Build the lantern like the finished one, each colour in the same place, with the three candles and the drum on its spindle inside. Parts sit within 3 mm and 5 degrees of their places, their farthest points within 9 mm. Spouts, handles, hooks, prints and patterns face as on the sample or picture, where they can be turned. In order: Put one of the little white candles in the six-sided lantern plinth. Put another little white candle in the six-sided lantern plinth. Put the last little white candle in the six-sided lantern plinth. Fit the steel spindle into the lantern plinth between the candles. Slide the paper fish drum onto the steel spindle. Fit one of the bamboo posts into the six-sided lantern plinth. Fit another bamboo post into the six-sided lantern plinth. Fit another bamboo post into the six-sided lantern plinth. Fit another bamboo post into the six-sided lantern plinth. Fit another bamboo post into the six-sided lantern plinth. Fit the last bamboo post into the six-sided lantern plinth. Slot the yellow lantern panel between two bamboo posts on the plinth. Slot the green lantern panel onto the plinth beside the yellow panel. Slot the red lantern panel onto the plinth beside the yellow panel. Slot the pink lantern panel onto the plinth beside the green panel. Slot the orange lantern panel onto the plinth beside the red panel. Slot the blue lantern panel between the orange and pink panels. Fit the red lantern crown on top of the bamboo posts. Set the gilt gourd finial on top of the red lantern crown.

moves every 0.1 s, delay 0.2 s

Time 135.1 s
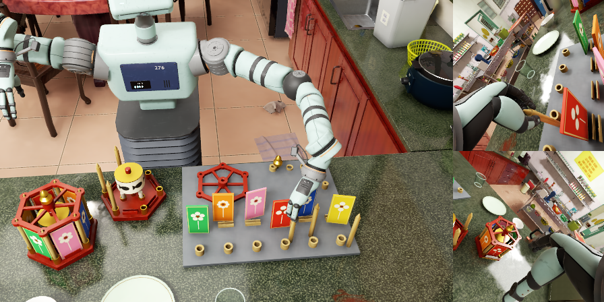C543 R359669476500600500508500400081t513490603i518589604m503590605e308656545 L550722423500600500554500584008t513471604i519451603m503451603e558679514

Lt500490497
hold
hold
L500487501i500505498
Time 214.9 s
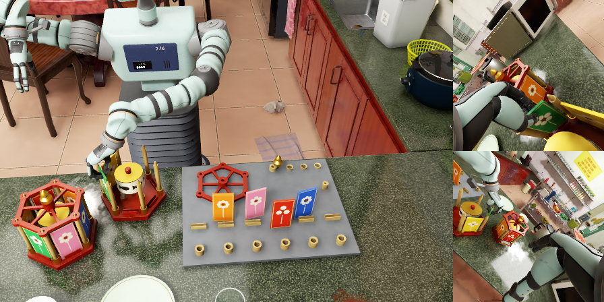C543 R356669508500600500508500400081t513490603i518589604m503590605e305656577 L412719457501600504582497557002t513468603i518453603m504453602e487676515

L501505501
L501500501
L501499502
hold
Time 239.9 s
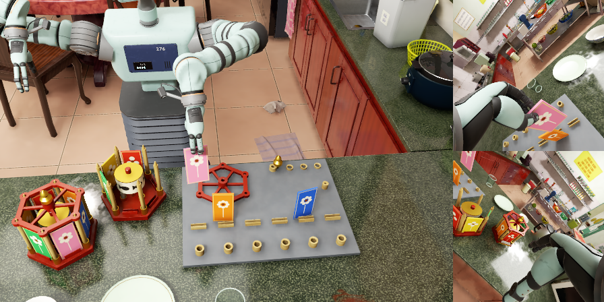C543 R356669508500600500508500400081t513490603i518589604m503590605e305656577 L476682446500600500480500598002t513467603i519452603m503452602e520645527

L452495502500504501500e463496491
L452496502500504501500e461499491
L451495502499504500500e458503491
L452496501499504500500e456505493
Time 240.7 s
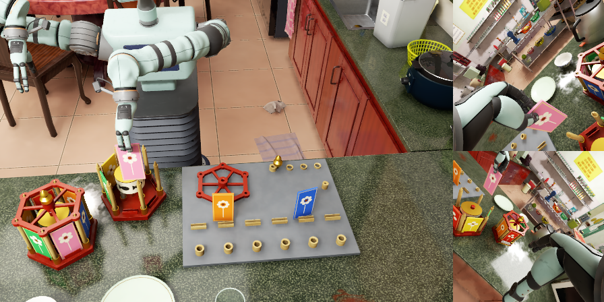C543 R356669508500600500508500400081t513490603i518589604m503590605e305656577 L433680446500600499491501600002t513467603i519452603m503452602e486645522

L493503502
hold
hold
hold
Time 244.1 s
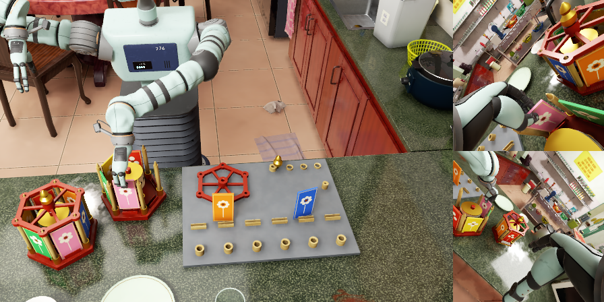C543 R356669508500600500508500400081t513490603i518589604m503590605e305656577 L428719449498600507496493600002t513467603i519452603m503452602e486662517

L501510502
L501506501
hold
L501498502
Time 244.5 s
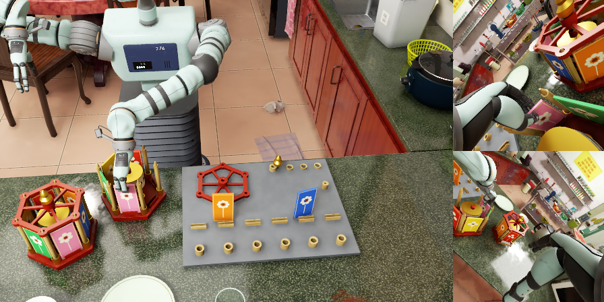C543 R356669508500600500508500400081t513490603i518589604m503590605e305656577 L428723449498600506496493600002t513467603i519453603m503452602e486665516

hold
Lt500502500i500499500m500499500
hold
Lt501502500i500499500m500499500
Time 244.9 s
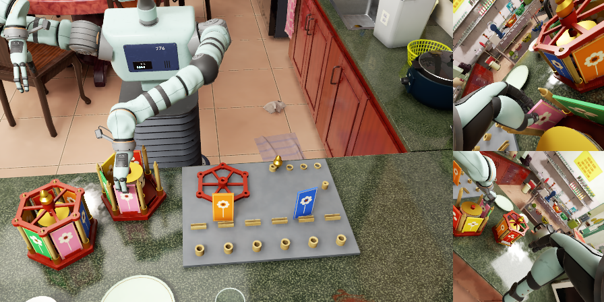C543 R356669508500600500508500400081t513490603i518589604m503590605e305656577 L428723449498600506496494600003t513467603i519452603m503452602e486665516

Lt501502500i500499500m500499500
Lt500503500m500499500
Lt499504501i500499500m500499500
Lt498504501i500498501m500498501
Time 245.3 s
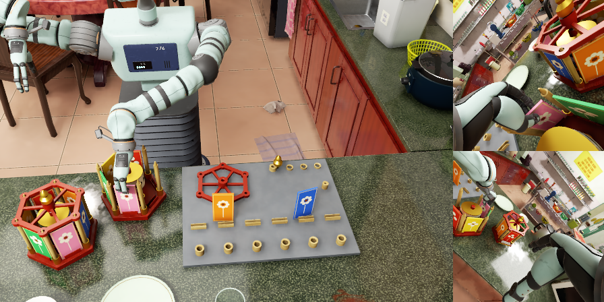C543 R356669508500600500508500400081t513490603i518589604m503590605e305656577 L428723449498600506496494600007t514470603i519451603m503451602e486665516

Lt498504501i500497501m500497501
Lt499504501
Lt499504500i500497501m500497501
Li500497501m500497501
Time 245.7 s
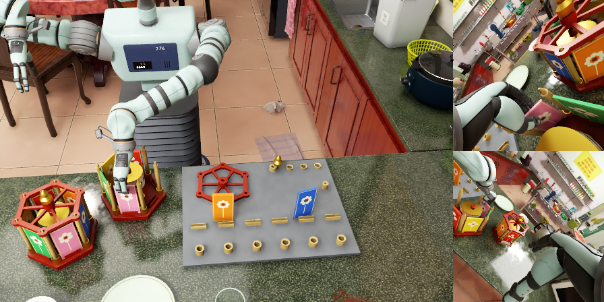C543 R356669508500600500508500400081t513490603i518589604m503590605e305656577 L428723449498600506496494600015t512475605i519448604m503448603e486665516

Lt499503500
Lt500503500i500497501m500497501
Lt500502500m500497501
Li499498500
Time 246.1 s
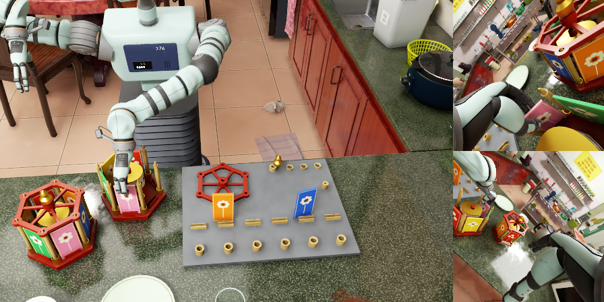C543 R356669508500600500508500400081t513490603i518589604m503590605e305656577 L428723449498600506496494600020t511478604i519445605m503445604e486665516

Li499498500m500498500
L501498501m500498500
L501498500m500498500
Lm500498500
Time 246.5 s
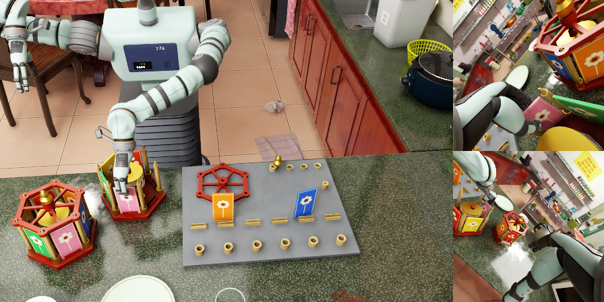C543 R356669508500600500508500400081t513490603i518589604m503590605e305656577 L428723449498600506496494600024t512479604i518443605m503442605e486665516

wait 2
Lt499499500i501501500m500501500
Lt500496499i501503499m500503499
hold
Lt500496499i500503499m500503499
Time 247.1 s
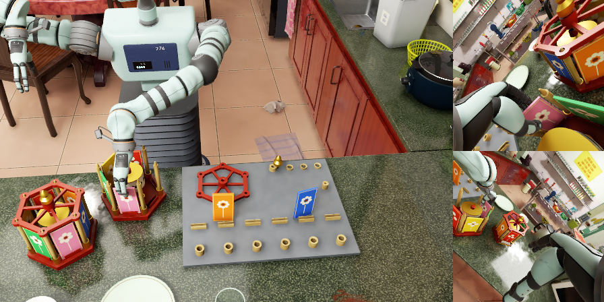C543 R356669508500600500508500400081t513490603i518589604m503590605e305656577 L428723449498600506496493600023t511478604i518443605m503441605e486665516

Lt500496499i500503499m500503499
Lt500497500i500503499
Lt500497500i500503499m500503499
Li500503499m500503499
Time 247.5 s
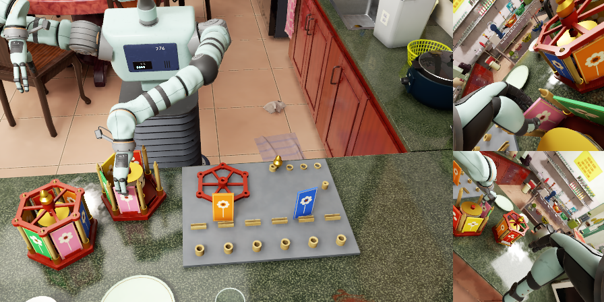C543 R356669508500600500508500400081t513490603i518589604m503590605e305656577 L428723449498600506496494600014t512473603i519448604m503445603e486665516

Lt501497500i500503499
Lt501497500i500503499m500503499
Lt501497500i500503499
Lt501497499m500503499
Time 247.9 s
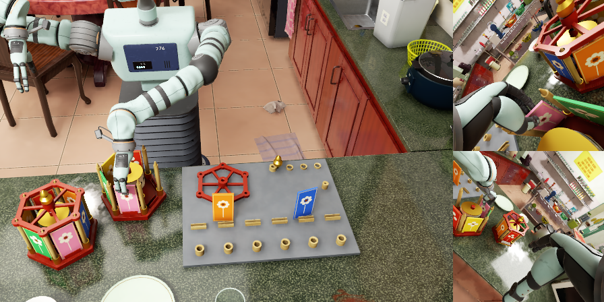C543 R356669508500600500508500400081t513490603i518589604m503590605e305656577 L428723449498600506496494600009t512470603i519451603m503448602e486665516

Lt501496499i500503499
Lt500497500m500503499
Lt500497500i499503499
Lm500503499
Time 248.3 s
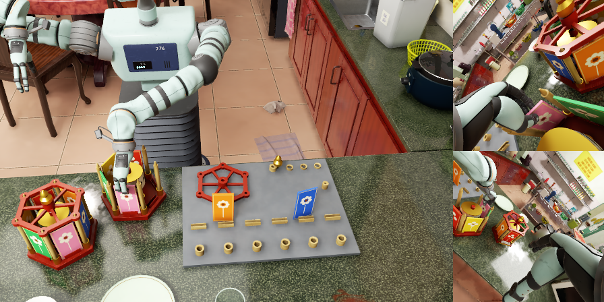C543 R356669508500600500508500400081t513490603i518589604m503590605e305656577 L428723449498600506496494600003t513468603i519453602m503451601e486665516

hold
Lm501502499
Lt500497499m501502499
hold
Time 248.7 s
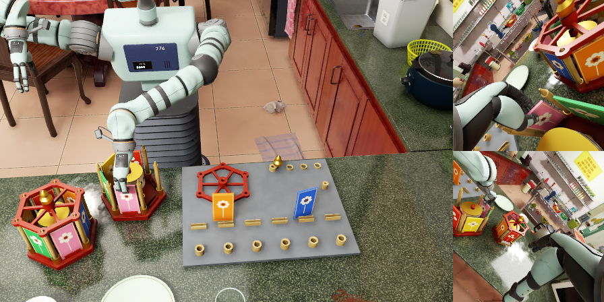C543 R356669508500600500508500400081t513490603i518589604m503590605e305656577 L428723449498600506496494600002t512468604i518453602m503453601e486665516

hold
hold
hold
hold
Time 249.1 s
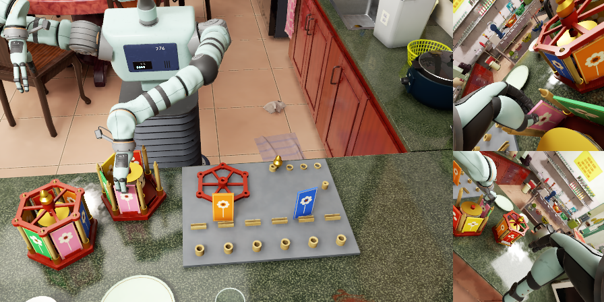C543 R356669508500600500508500400081t513490603i518589604m503590605e305656577 L428723449498600506496493600002t512468603i518453602m504453601e486665516

Lt500501500i500499500m500499500
Lt501502500
hold
Lt501502500i500499500m500499500
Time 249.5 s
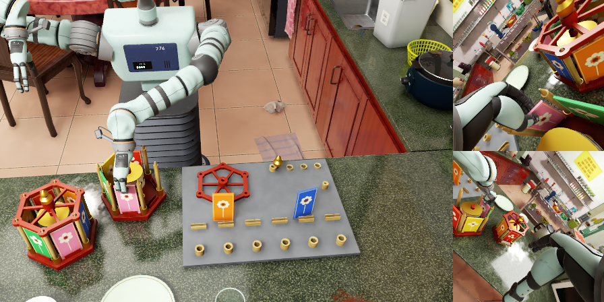C543 R356669508500600500508500400081t513490603i518589604m503590605e305656577 L428723449498600506496493600004t513469604i518453602m504452601e486665516

Lt499503500
Lt499504500i500498500m500498501
Lt499504501i500497501m500497501
Lt499504501
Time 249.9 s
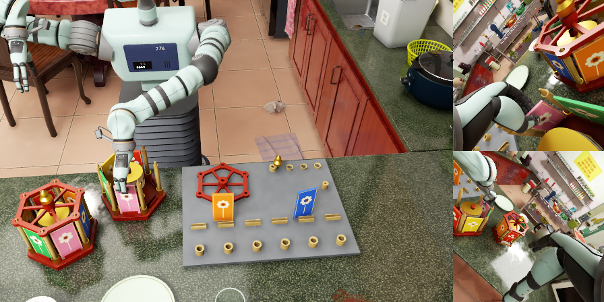C543 R356669508500600500508500400081t513490603i518589604m503590605e305656577 L428723449498600506496494600008t513472604i518451602m504451601e486665516

Lt499504500i500497501m500497501
Lt499504500i500497501
Lt499504500m499497501
Lt499502500i500497501
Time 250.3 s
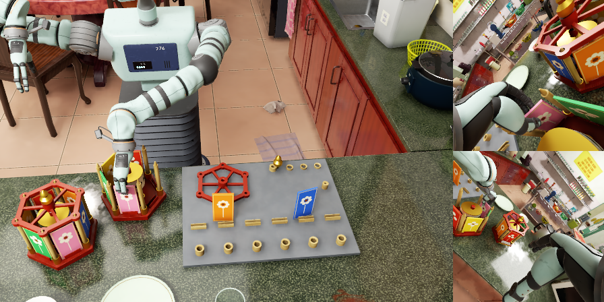C543 R356669508500600500508500400081t513490603i518589604m503590605e305656577 L428723449498600506496494600016t512477604i518448603m504448602e486665516

Lm500497501
Lm500498501
L501495502t502502500i500496501m500495502
L501487502m500496502
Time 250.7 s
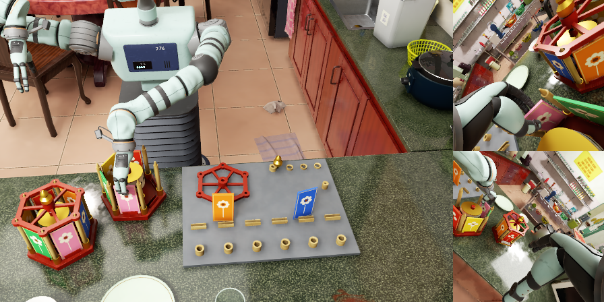C543 R356669508500600500508500400081t513490603i518589604m503590605e305656577 L428723449499600506496493600021t511478604i518445604m504445603e486665516

L503479501i500497501
L507473501
L514472501
L529478499499501500500
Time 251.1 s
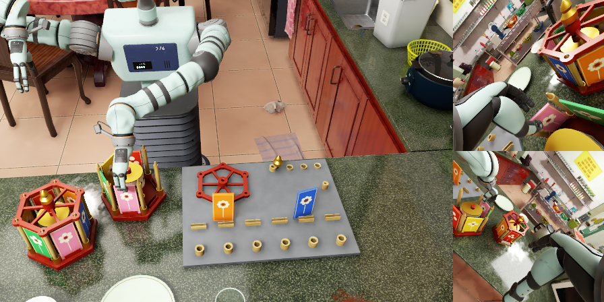C543 R356669508500600500508500400081t513490603i518589604m503590605e305656577 L429715449498600506496494600026t513480604i518441605m504441605e488661517

L541485498e534490503
L548492497e538494505
L551498497499501500500e540499506
L551502497
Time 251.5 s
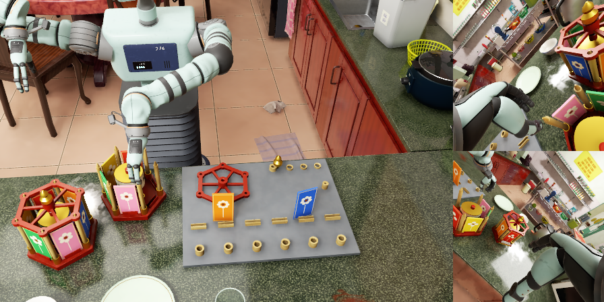C543 R357669508500600500508500400081t513490603i518589604m503590605e305656577 L445709447498600505497495600026t513480604i518441605m504441605e502656518

L551504497499500499500
L551505497498501499500
L550506498
L550506498499500500500
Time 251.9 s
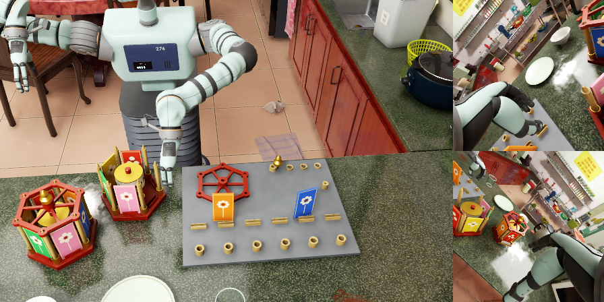C543 R356669508500600500508500400081t513490603i518589604m503590605e305656577 L468711445499600502499498600026t513480604i518441605m504441605e520658522

L550507497
L549508497499501500500e523507511
L544509497
L534510498499500499500
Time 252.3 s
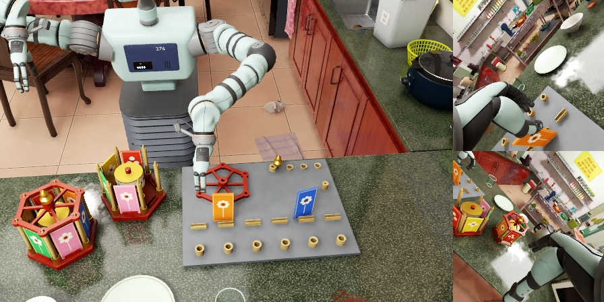C543 R357669508500600500508500400081t513490603i518589604m503590605e305656577 L490715443499600501499499600026t513480604i518441605m504441605e533661527

L522508500
L510503501
hold
hold
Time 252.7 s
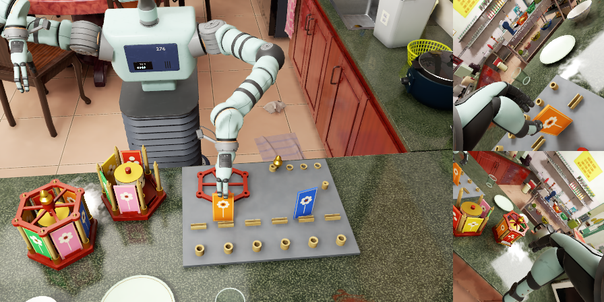C543 R357669508500600500508500400081t513490603i518589604m503590605e305656577 L501718442500600500500500600026t513480604i518441605m504441605e537664530

L500499501
hold
L500499501
hold
L500499501
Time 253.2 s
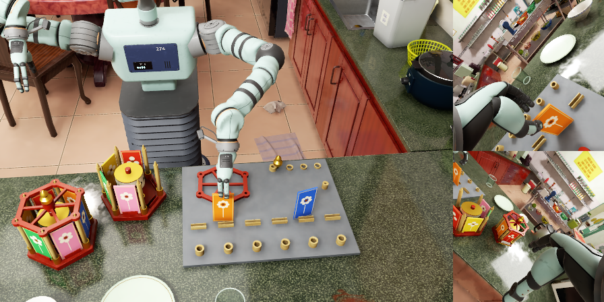C543 R357669508500600500508500400081t513490603i518589604m503590605e305656577 L500718442500600500499500600026t513480604i518441605m504441605e537664530

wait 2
L500505501t500499500i500501500m500502500
L499511501t500496500i500504500m500505500
L500512502
L500509502t500499500i500501500m500501500
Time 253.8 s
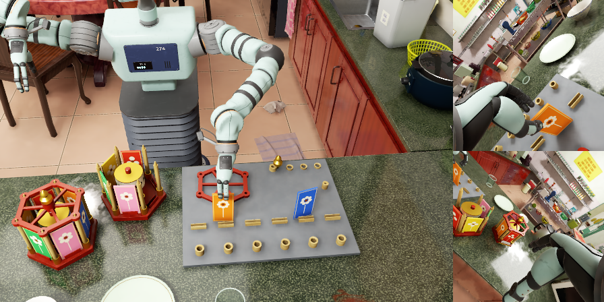C543 R357669508500600500508500400081t513490603i518589604m503590605e305656577 L500721442500600500499500600024t513479604i518443605m504443605e537665529

L500504502t500497500i500502500m500501500
Lt500501500i500501500
L500499501t500497499i500503499m500502499
Lt500499500i500501500m500501500
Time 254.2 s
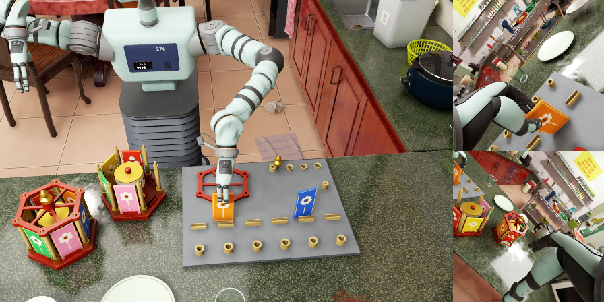C543 R357669508500600500508500400081t513490603i518589604m503590605e305656577 L500724442500600500499500600017t513476604i518446605m504446605e537667529

Li500501500m500501500
Lt500497500i500503499m500503499
hold
Lt500496499m500503499
Lt500496499i500503499m500503499
hold
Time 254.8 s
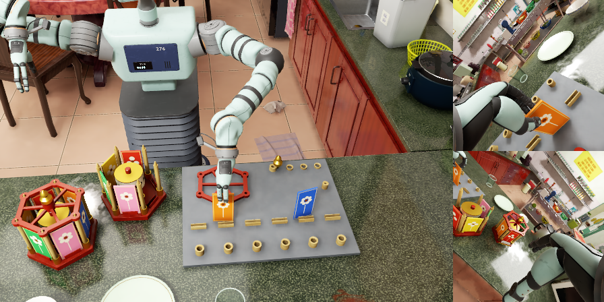C543 R357669508500600500508500400081t513490603i518589604m503590605e305656577 L500724442500600500499500600011t513473604i518449604m504449604e537667529

Lt500497500i500503499m500503499
Li500503499m500503499
Lt500498500i500503499
Lt501497499i500503499m500503499
Lt500496499
Li500503499m500503499
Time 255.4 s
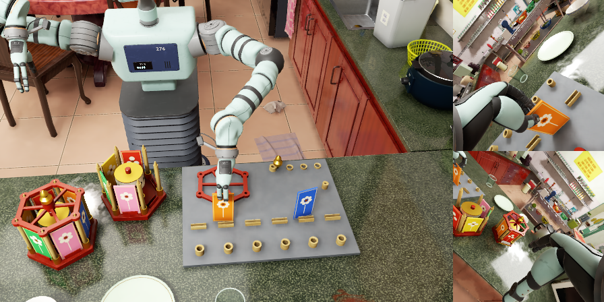C543 R357669508500600500508500400081t513490603i518589604m503590605e305656577 L500724442500600500499500600003t513469603i518453603m504453603e537667529

hold
hold
Lm500502499
L501498502i500502499
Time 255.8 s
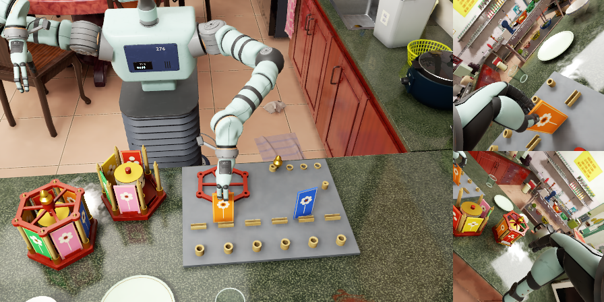C543 R357669508500600500508500400081t513490603i518589604m503590605e305656577 L500724442500600500499500600002t513469603i518454602m504455602e537667529

hold
hold
L500498501
hold
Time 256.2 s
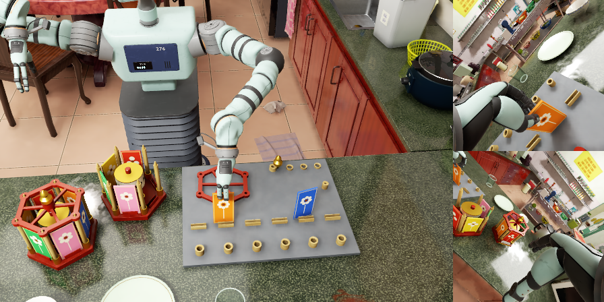C543 R357669508500600500508500400081t513490603i518589604m503590605e305656577 L500724442500600500499500600002t513469603i518454602m503455602e537667529

hold
L501488501
L499477502
L494472506500503500500
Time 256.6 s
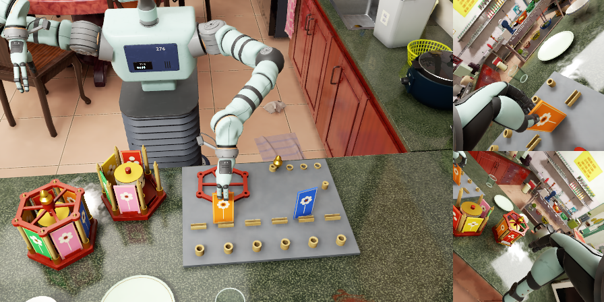C543 R357669508500600500508500400081t513490603i518589604m503590605e305656577 L500722442500600500499500600002t513469603i518454602m503455602e537666529

L487471511500506499500
L477470517500511499500
L469470521501515500500
L467472522502517500500
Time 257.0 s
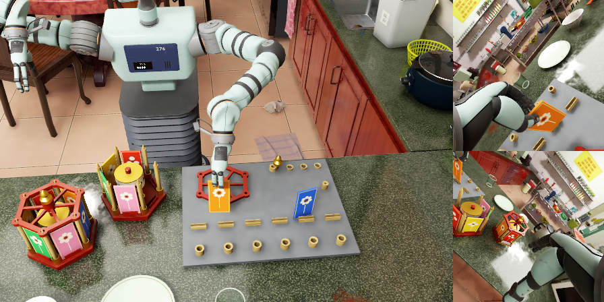C543 R357669508500600500508500400081t513490603i518589604m503590605e305656577 L492709447501600500512500599002t513469603i518454602m503455602e538660531

L468476522502518499500
L469478522502519499500
L470480521502519500500e493493497
L470481520502519500500e492492497
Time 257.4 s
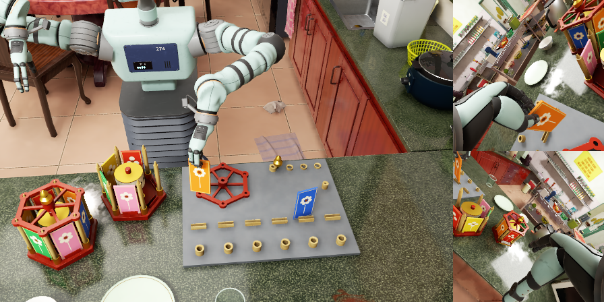C543 R356669508500600500508500400081t513490603i518589604m503590605e305656577 L480700456502600502536497593002t513469603i518454602m503455602e537656532

L471481520502518500500
L471481520502518500500
L471481521502518499500
L470481521502518499500
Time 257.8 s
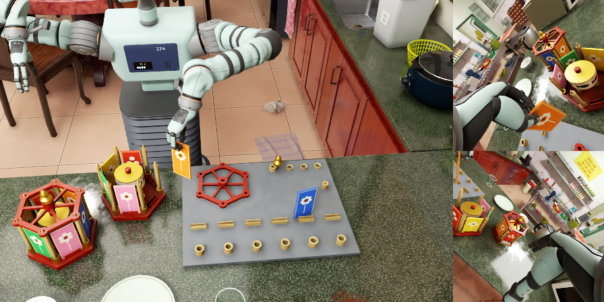C543 R356669508500600500508500400081t513490603i518589604m503590605e305656577 L466692465504600504560495579002t513469603i518454602m503455602e533652531

L468481522502518500500
L468482522501517500500
L469484522501516500500
L477491517501512500500
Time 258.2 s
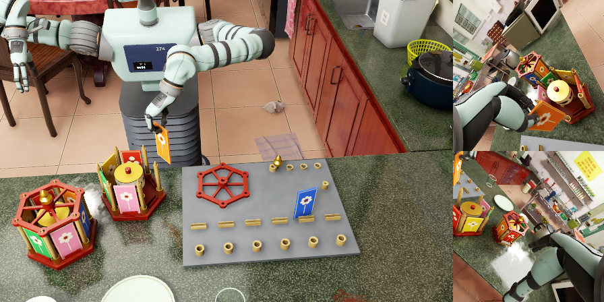C543 R356669508500600500508500400081t513490603i518589604m503590605e305656577 L450683475507600504582492557002t513469603i518454602m503455602e527650528

L486498511501507500500
L494500506
hold
hold
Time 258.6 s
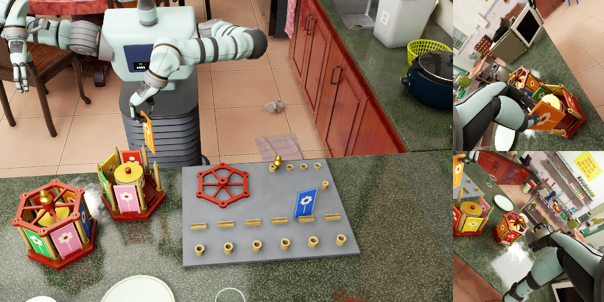C543 R356669508500600500508500400081t513490603i518589604m503590605e305656577 L445682479508600505586491549002t513469603i518454602m503455602e523649526

hold
L501509501501500500500
L500520500501501499500
L500528499
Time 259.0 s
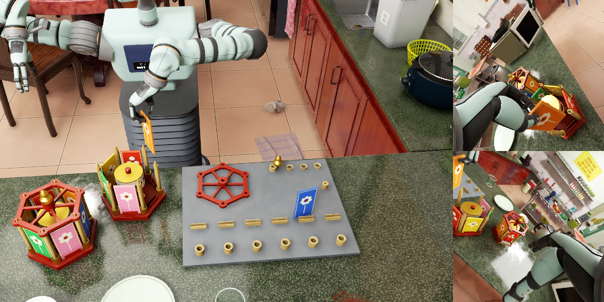C543 R356669508500600500508500400081t513490603i518589604m503590605e305656577 L444686479508600506587490549002t513469603i518454602m503455602e523650526

L500533499
L499535500
L498534500e499516495
L498534500500500500500
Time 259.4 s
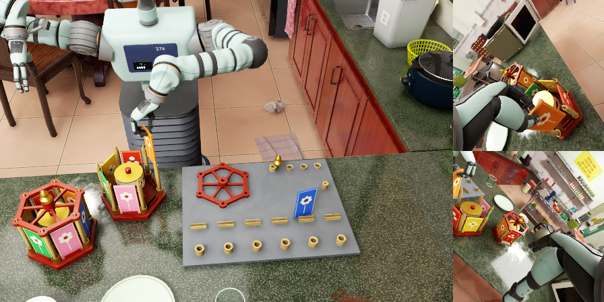C543 R356669508500600500508500400081t513490603i518589604m503590605e305656577 L444699478509599506587490549002t513469603i518454602m503455602e524658524

L499533500
L500527501
L500519501
L500510501
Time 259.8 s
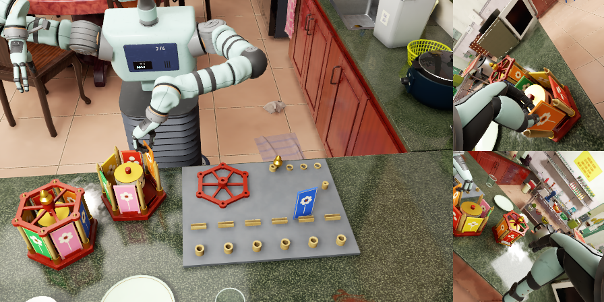C543 R356669508500600500508500400081t513490603i518589604m503590605e305656577 L443714478509599506587489549002t513469603i518454602m503455602e523665522

hold
hold
hold
L502498501500499500500
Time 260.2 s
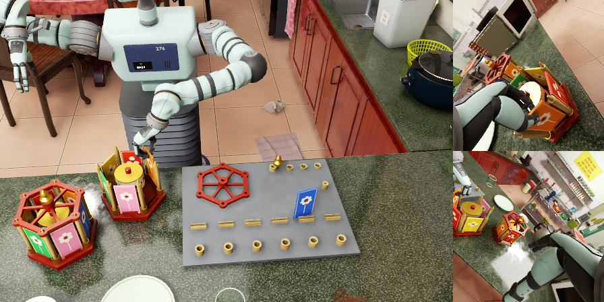C543 R356669508500600500508500400081t513490603i518589604m503590605e305656577 L443716478509599506587490549002t513469603i518454602m503455602e523666522

L502499501
L501501501
L501503501
L501507501
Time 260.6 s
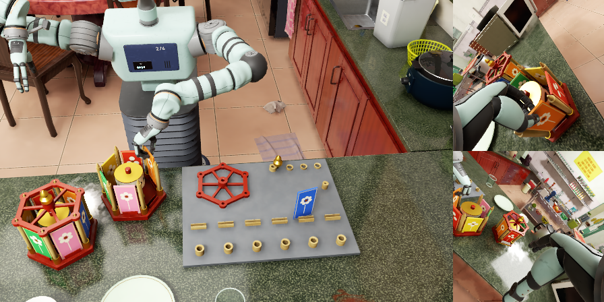C543 R356669508500600500508500400081t513490603i518589604m503590605e305656577 L443717478509599506586489550002t513469603i518454602m503455602e523666522

L501510502
L501511502
L501510501
L501505501
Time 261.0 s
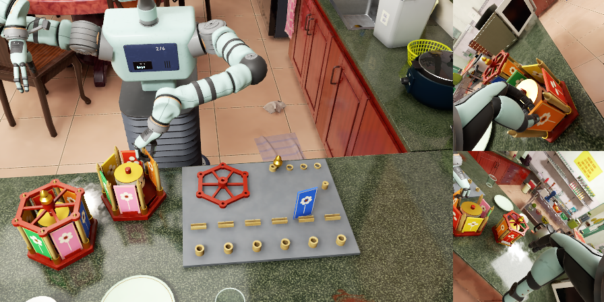C543 R356669508500600500508500400081t513490603i518589604m503590605e305656577 L443721478509599506586489549002t513469603i518454602m503455602e524669521

hold
hold
L501499501
hold
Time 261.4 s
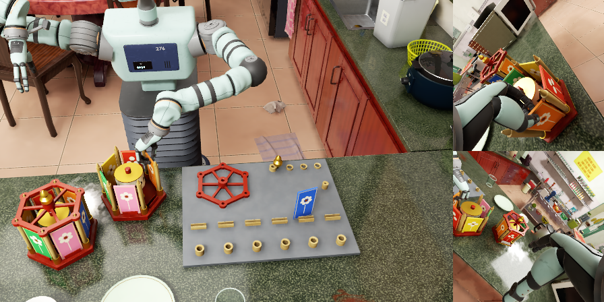C543 R356669508500600500508500400081t513490603i518589604m503590605e305656577 L443723478509599506586489549002t513469603i518454602m503455602e524670521

hold
hold
Lt500502500i500499500m500498501
Lm500499500
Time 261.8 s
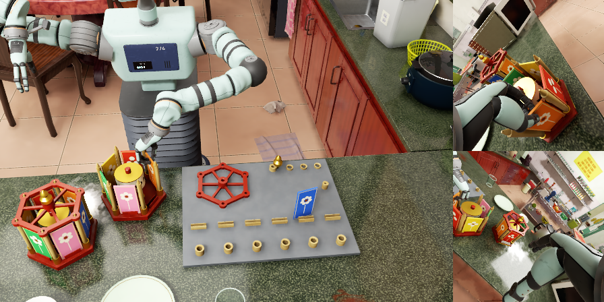C543 R356669508500600500508500400081t513490603i518589604m503590605e305656577 L443723478509599506586489549002t513469603i518454602m503455602e523670521

Li500499500m500499500
Lt500502500i500499500m500499500
Lt500503500
Lt499504501i500499500m500499500
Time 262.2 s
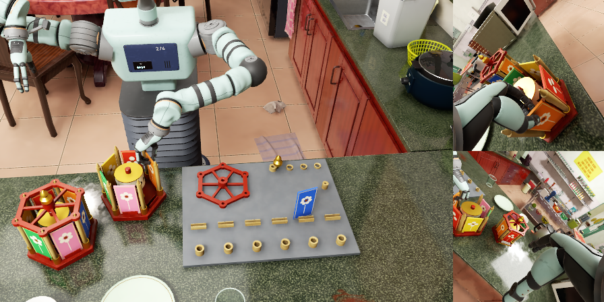C543 R356669508500600500508500400081t513490603i518589604m503590605e305656577 L443723478509599506586489549006t513472604i518453602m503453602e523670521

Lt499504501i500497501m500498500
Lt499504501m500498501
Lt499504500i500497501m500497501
Lt499504500i500497501m500497501
